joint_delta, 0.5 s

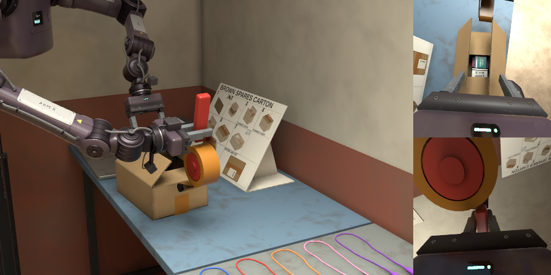R joints 23 53 -55 78 18 28 73, 640 -248 1107, 81 58 2, -57 79 24, 22. L joints 71 34 -102 105 -41 -26 93, 451 -5 1017, 27 -38 -88, -81 -59 0, 80. Torso joints 942. Base. Camera 777 -1607 1511, -9 95 -30, 100 9 -1

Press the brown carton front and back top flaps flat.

R497503501504502499500478 L499498500501501499498500 B500500500
